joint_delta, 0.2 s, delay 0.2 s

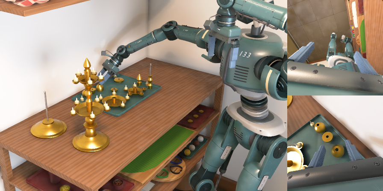R joints 75 82 -110 56 -22 30 -68, 470 -685 64, 71 1 -71, 1 -100 0, 55. L joints 154 38 -110 104 -38 101 -118, 316 157 468, 0 0 -100, 0 -100 0, 110. Torso joints 449. Base. Camera 1093 1114 921, -40 -80 -45, -90 44 2

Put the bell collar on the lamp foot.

R414469530461622491397500 B500500500
